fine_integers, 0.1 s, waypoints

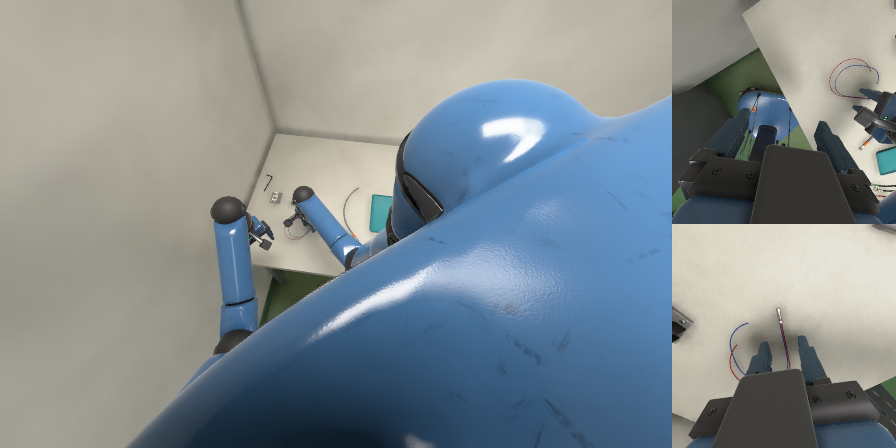R 470 -274 26, 0 0 -100, -99 -10 0, 40. L 458 -54 199, 0 0 -100, 0 -100 0, 94. Camera 76 -45 892, 33 -32 -89, -70 -71 0
46955,-27388,2636,-23331,21012,-17,3974,45791,-5427,19856,-31415,0,4,9400

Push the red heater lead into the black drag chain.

46877,-27406,1206,-23360,20939,-58,1374,45773,-5429,19887,-31415,1,2,9400
